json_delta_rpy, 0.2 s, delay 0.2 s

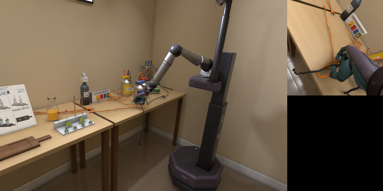R 492 389 822, 2 -4 -100, 87 49 0, 13, tips 17 27 107, 17 67 108, 7 44 74, -10 41 65, -22 39 59. Base. Camera -448 1542 1390, 58 -75 -30, -77 -63 7

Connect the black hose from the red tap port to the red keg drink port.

{"arm": {"position": {"x": -0.2, "y": -0.6, "z": 38.9}, "grip": 0.13}}
